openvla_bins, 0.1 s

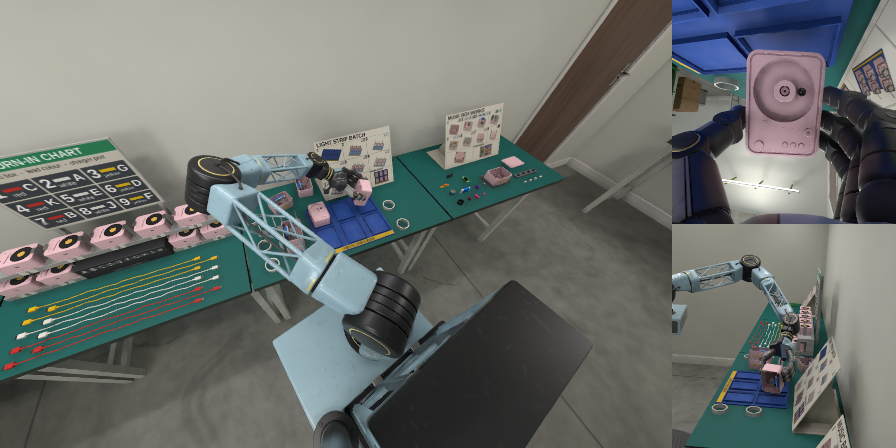R 115 -168 1097, 79 29 55, -13 -79 60, 76, tips 0 -51 176, 30 48 178, 0 48 178, -30 48 178. Camera 1695, 0 -60 -80

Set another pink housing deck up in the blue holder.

126 127 125 128 126 143 103 128 128 128 128 128 128 128 128 128 128 128 128
